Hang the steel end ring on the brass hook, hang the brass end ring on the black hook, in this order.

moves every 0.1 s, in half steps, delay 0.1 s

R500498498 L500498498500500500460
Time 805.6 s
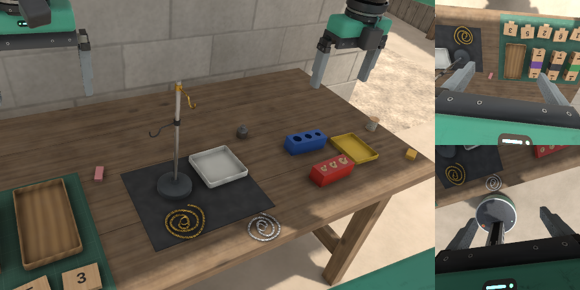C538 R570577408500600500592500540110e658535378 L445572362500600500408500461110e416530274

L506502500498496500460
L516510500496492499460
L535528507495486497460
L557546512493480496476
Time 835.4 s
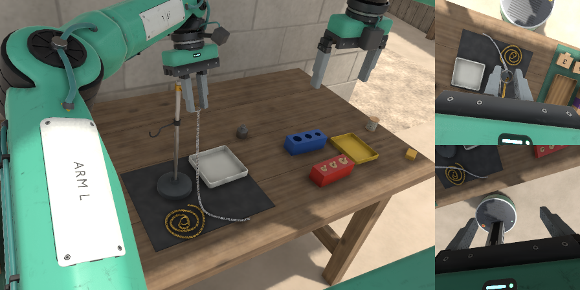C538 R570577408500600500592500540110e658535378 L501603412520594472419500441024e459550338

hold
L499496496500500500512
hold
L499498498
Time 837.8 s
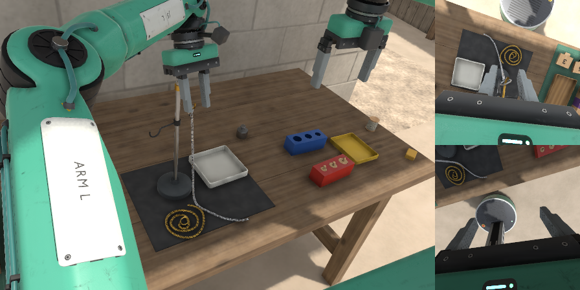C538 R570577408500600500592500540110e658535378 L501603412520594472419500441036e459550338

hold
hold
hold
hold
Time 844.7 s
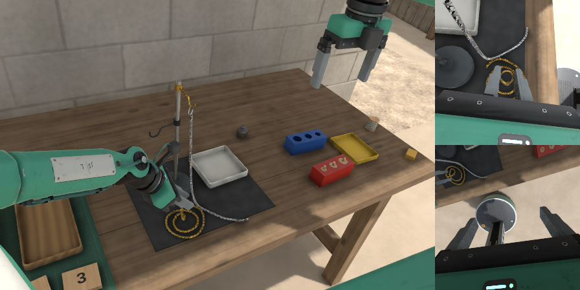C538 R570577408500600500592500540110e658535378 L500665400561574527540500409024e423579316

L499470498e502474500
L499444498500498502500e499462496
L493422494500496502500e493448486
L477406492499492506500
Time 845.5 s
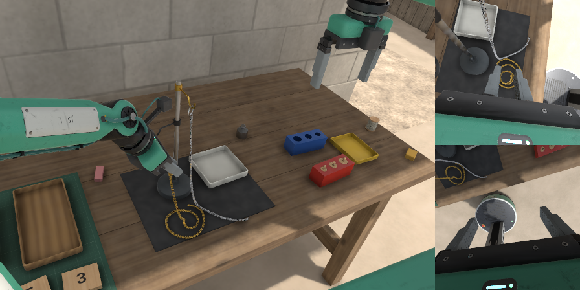C538 R570576407500600500592500540110e658535378 L490636401552580531552500414024e421555309

L427428545491482510500e520458503
L432440540494484509500
L442454533496486509500
L463474524496490507500
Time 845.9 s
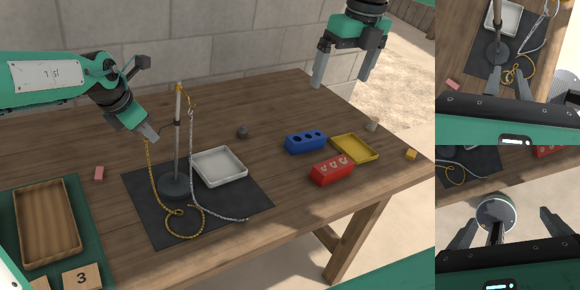C538 R570577408500600500592500540110e658535378 L475622411541585533563499422024e425544308

L487490519499494504500
L499498510500496502500
hold
hold
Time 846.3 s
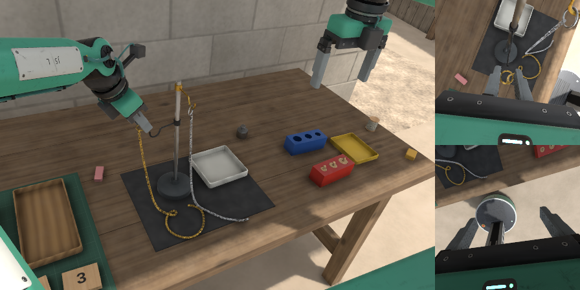C538 R570577408500600500592500540110e658535378 L472620414537587533566500425024e427543310

hold
L499498498
hold
hold
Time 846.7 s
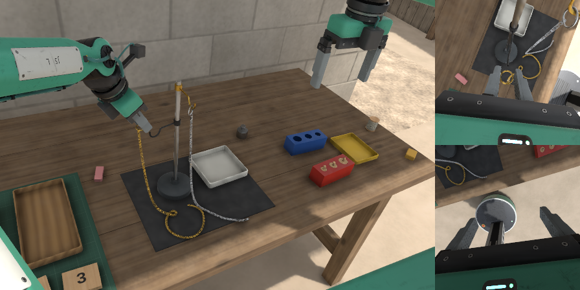C538 R570576408500600500592500540110e658535378 L472620414537587533566500425024e427543310

hold
hold
hold
hold
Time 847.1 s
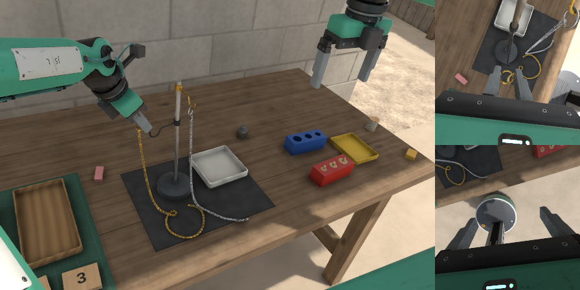C538 R570577408500600500592500540110e658535378 L472620414537587533566500425024e427543310

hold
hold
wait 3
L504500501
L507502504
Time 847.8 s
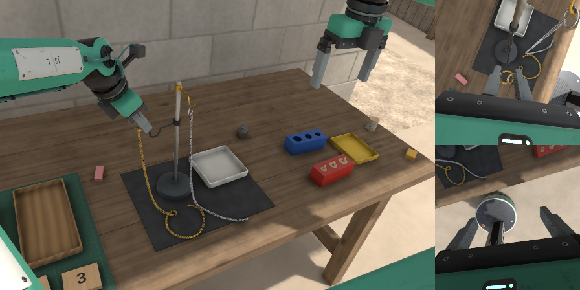C538 R570577408500600500592500540110e658535378 L472620414537587533566500425024e427543310

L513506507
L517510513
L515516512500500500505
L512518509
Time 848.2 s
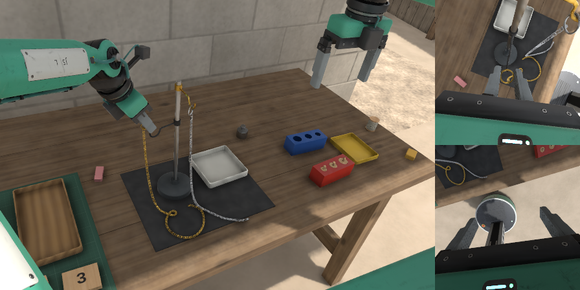C538 R570576408500600500592500540110e658535378 L474622417537587533566500425024e429544313

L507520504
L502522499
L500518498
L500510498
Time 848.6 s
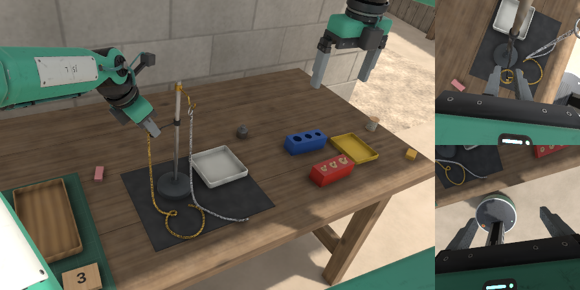C538 R570577408500600500592500540110e658535378 L476627418537587533566500425024e430547316

hold
hold
hold
hold
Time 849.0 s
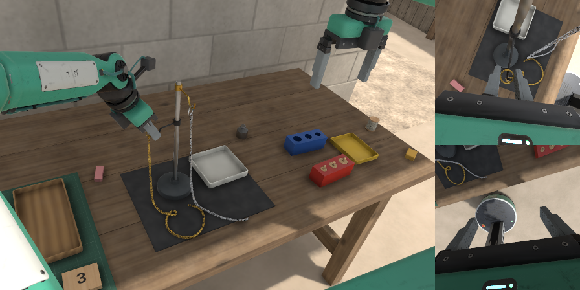C538 R570577408500600500592500540110e658535378 L476628419537587533566500425024e430547316

L500498498
hold
hold
hold
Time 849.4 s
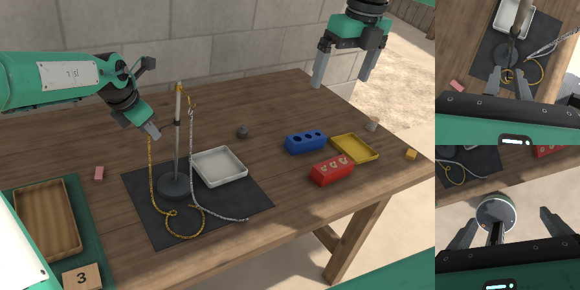C538 R570577408500600500592500540110e658535378 L476628419537587533566500425024e430547316

hold
L499502496
L499504496
hold
L499500496500500500517
hold
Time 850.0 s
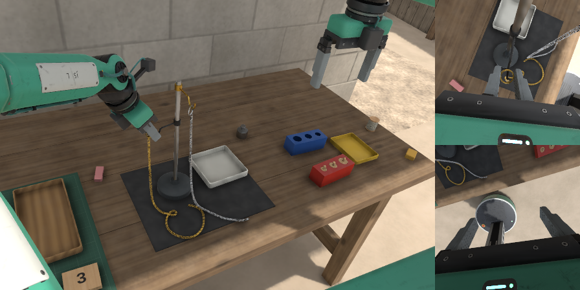C538 R570577408500600500592500540110e658535378 L476629418537587533566500425024e430548316

hold
hold
L499496498
L494492492
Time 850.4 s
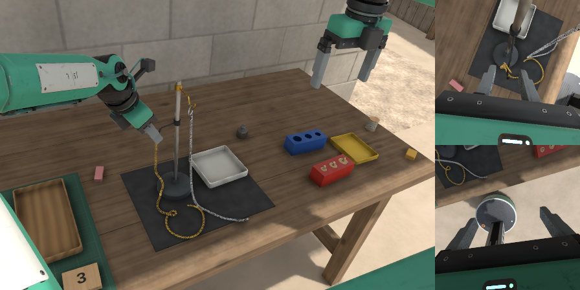C538 R570577408500600500592500540110e658535378 L476629418537587533566500425041e430548316

L486486484e494492490
L474476473
L462464462e469494459
L448454452e456502446
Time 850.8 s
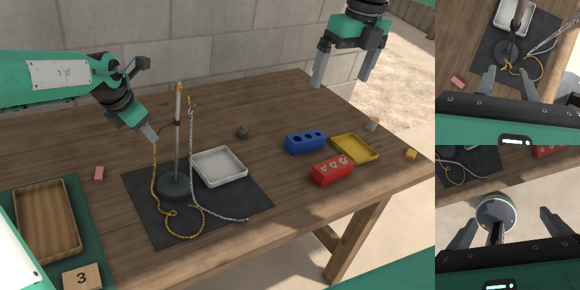C538 R570577408500600500592500540110e658535378 L473626415537587533566500425041e428545313

L443448448e459496440
L450450452
L460456461500500500500
L473468475
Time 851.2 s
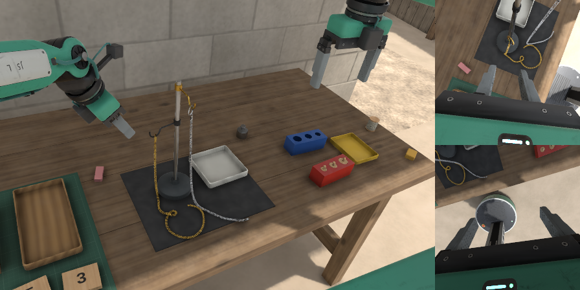C538 R570576408500600500592500540110e658535378 L461616405538587533566500425041e419543299

L486482484
hold
L501496496
hold
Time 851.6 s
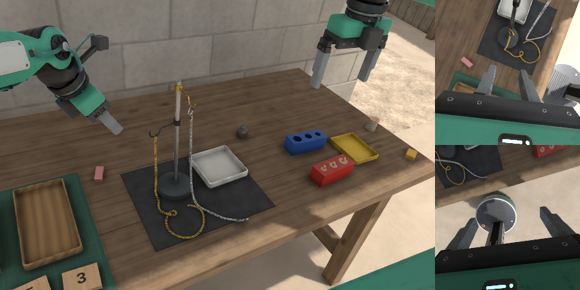C538 R570576408500600500592500540110e658535378 L457612402538587533566500425041e417542294

hold
hold
hold
hold
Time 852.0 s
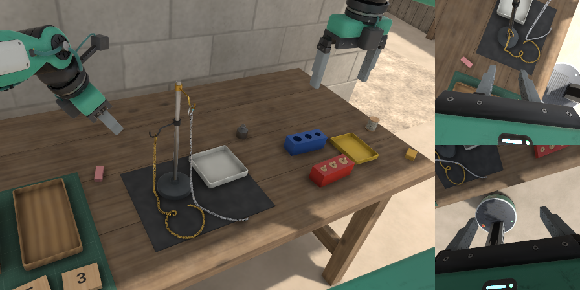C538 R570576408500600500592500540110e658535378 L457611401538587533566500425041e417542294

L500498498
hold
hold
hold
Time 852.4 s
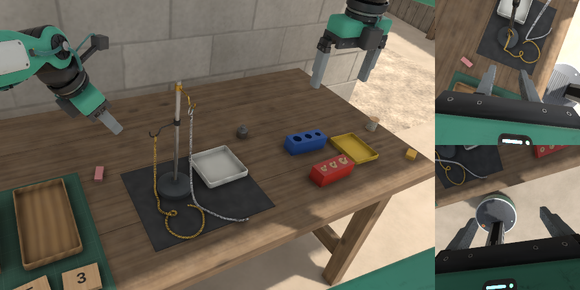C538 R570577408500600500592500540110e658535378 L457611402538587533566500425041e417542294

hold
hold
hold
hold
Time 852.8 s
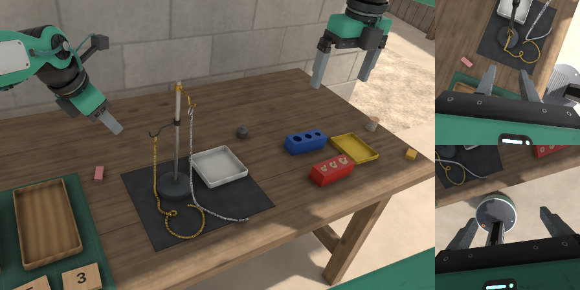C538 R570576408500600500592500540110e658535378 L457611402538587533566500425041e417542294

hold
hold
hold
hold
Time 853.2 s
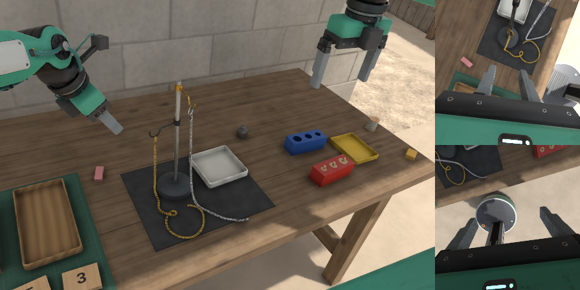C538 R570576408500600500592500540110e658535378 L457611402538587533566500425041e417542294

done
